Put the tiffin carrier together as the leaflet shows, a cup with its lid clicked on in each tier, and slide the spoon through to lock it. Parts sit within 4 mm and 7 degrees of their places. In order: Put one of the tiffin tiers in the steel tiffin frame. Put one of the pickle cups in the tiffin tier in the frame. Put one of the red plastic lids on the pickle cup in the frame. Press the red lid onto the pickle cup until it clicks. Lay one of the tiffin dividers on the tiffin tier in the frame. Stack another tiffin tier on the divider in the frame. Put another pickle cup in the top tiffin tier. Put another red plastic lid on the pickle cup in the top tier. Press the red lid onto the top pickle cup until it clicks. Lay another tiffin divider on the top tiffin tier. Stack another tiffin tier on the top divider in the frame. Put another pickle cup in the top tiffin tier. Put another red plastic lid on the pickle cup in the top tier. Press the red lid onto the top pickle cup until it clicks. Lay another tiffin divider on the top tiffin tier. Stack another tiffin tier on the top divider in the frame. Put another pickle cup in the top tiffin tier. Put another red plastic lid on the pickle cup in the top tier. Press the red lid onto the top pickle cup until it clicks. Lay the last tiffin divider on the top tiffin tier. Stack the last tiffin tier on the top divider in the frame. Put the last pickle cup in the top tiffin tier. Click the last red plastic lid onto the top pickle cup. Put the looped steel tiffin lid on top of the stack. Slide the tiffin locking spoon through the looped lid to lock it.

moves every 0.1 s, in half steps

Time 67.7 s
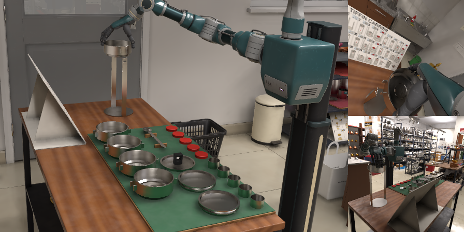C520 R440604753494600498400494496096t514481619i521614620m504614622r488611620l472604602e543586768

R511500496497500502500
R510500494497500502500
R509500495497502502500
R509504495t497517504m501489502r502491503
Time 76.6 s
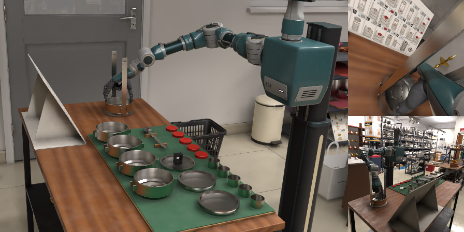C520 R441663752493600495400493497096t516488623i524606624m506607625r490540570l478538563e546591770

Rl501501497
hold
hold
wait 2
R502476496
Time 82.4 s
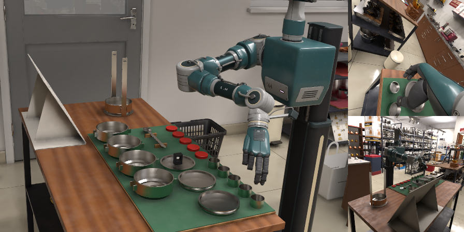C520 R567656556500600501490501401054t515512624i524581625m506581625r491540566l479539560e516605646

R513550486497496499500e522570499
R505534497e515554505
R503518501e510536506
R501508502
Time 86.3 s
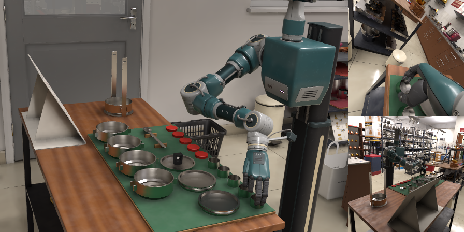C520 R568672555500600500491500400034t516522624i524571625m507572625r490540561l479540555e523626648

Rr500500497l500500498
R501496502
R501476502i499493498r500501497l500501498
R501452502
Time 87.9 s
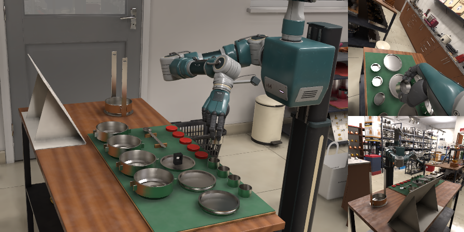C520 R537638598500600499465499406034t515522624i524571625m506572625r490543556l478542551e502609687

R440472588501514502500
R440472588501516502500
R440474588502516499500e513474613
R440472588502516499500e521472615
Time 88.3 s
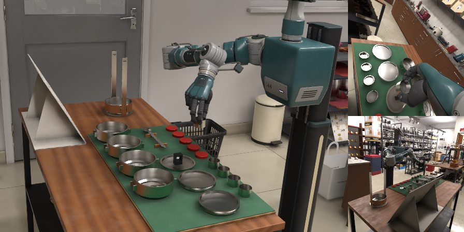C520 R523633617500600499455499411034t515522624i524571625m506572625r490543556l478542551e502605711

R442472587501516502500e529474613
R443472589501516502500
R443472589502516499500
R443472589502516499500
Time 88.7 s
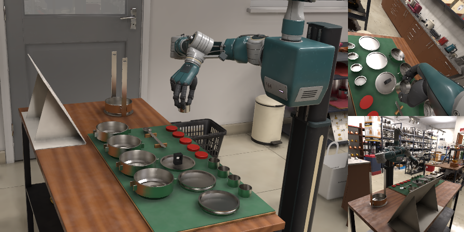C520 R510627636500600499445499417034t515522624i524571625m506572625r490543556l478542551e510599734

R443472589501516502500
R443472589501514502500
R444472591502516499500
R444472591502516499500
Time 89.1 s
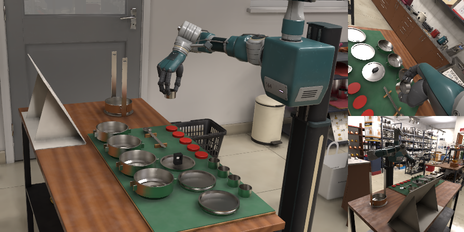C520 R498621655500600499435499424034t515522624i524571625m506572625r490543556l478542551e522595752

R444472591501516502500
R447472591501516502500
R447470591500516500500
R447470591500516500500
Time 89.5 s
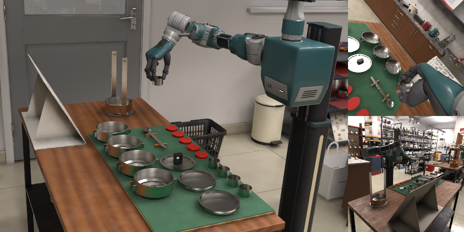C520 R485615675499600499427499432034t515522624i524571625m506572625r490543556l478542551e535591763

R447472591501516502500
R449472590503516501500
R450470592502516499500
R448472593500516500500
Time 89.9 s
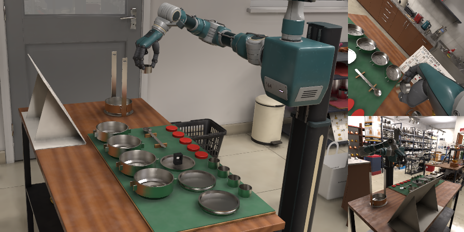C520 R474609695500600499420499440034t515522624i524571625m506572625r490543556l478542551e543588768

R449474595501516502500
R449476595501516502500
R449482595500516500500
R449486595500516500500
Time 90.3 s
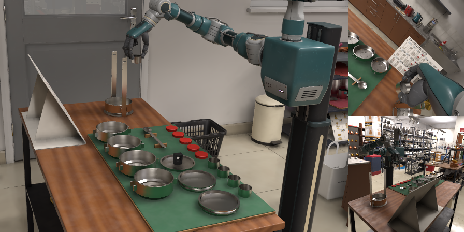C520 R462605715499600499413499450034t515522624i524571625m506572625r490543556l478542551e547587770

R449490595503516501500
R450494597503516501500
R450496597501518502500
R452498596501518502500
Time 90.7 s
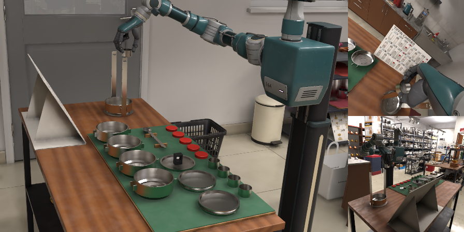C520 R450604736499600499408499461034t515522624i524571625m506572625r490543556l478542551e545587769

R453502590501516502500
R456512584501514502500
R467536563501510502500
R481562539503508501500
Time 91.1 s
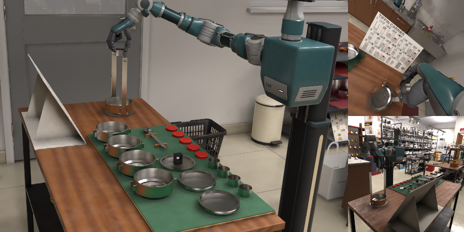C520 R441609752499600499405499470034t515522624i524571625m506572625r490543556l478542551e541589767

R494578517
R500586504
R503590498t499517496
R503590498
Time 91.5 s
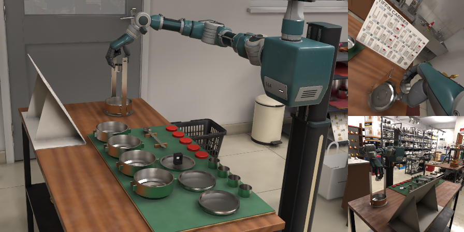C520 R441628754499600500404499471034t515522624i524571625m506573625r490543556l478542551e545588769

R503590498
R503590498
R504590500498498501500
R503588498
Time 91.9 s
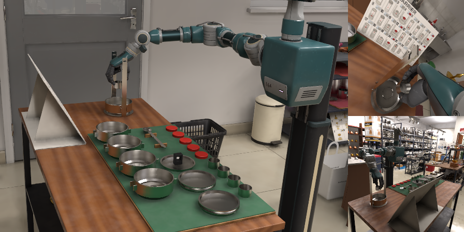C520 R441648754499600500404499471034t514522624i524570625m506573625r490543556l478542551e546589770

R503588498
R503586498
R503574498
R503556498
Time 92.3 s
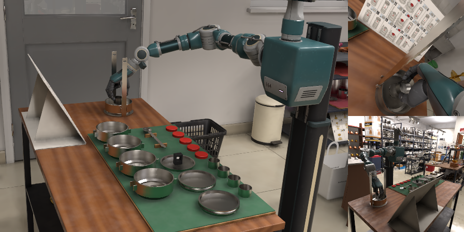C520 R440665754499600499404499471034t514522624i524570625m506573625r490543556l478542551e543593768

R503534498
R503516498t502517496
R503504498
hold
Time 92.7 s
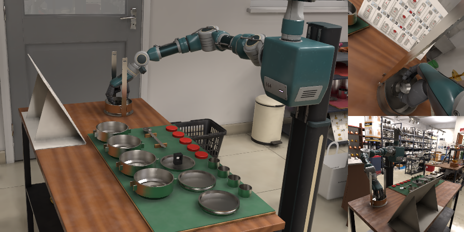C520 R441669754498600499404498471034t515522624i524571625m506572625r490543556l478542551e542594767

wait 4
R502496496
R504494495
hold
hold
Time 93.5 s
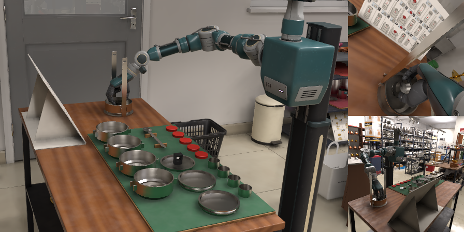C520 R441668753498600500404498471034t515522624i524571625m506572625r490543556l478542551e542594768

R502498499
hold
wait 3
R503506498
R503514498
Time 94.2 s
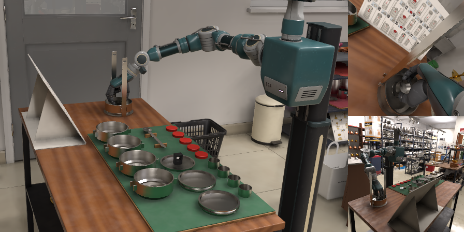C520 R441669753498600500404498471034t515522624i524571625m506572625r490543556l478542551e542594767

R503516498
R503514498
R503512498
R503508498t500513497i499495499m500492498
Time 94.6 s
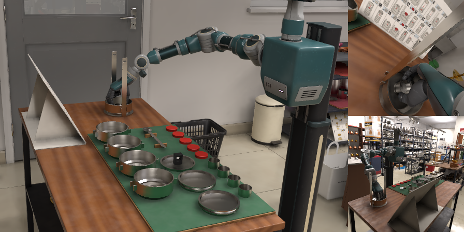C520 R441673753498600499404498471034t515522624i524571625m506572625r490543556l478542551e541595767

R503504498t500504499i500498499m500497499
Rt500499500i500501500m500501500
Rt500499500i500501500
Rt500499500i500502500m500502500
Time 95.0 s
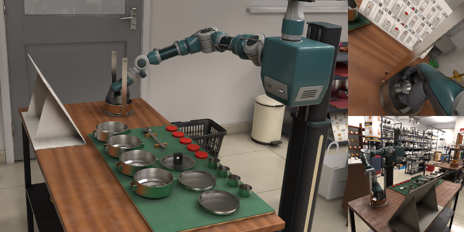C520 R441673753498600499404498471038t515520624i524572625m506574625r490543556l478542551e541596767

Rt500498500i500503500m500502500
Rt500495500i500506500m500505500r500499501l500499501
Rm500504500r500499502l500500503
Rr500498506l500499504
